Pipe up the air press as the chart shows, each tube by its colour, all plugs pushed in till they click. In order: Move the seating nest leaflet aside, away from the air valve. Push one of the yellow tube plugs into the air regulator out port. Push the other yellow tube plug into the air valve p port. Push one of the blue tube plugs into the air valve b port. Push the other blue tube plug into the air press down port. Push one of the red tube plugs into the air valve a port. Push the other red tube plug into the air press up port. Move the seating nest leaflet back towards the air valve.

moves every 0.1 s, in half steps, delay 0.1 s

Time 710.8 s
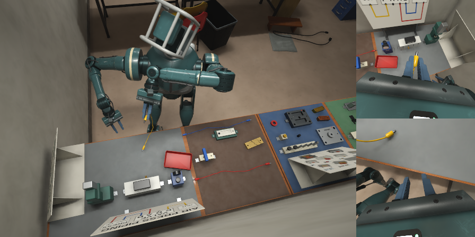C563 R420796372531586460421500438032e376745463 L474714351485570430402499520012e556665374

L558594486500472498500e502520484
L552596478500480498500e502526480
L546598474500486500500e504536474
L542598472502488500500e504544470
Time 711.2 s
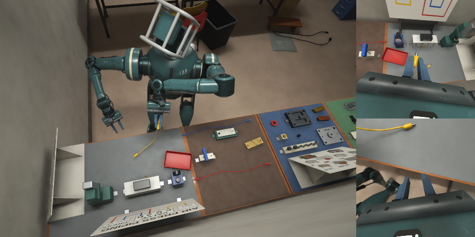C563 R420796372531586460421500438032e376745463 L486732348498570429400500503012e556669371

L538598470502488500500e500548472
L536598466500488500500e498552472
L534598464500488500500e496556472
L534598464500488500500e496558474
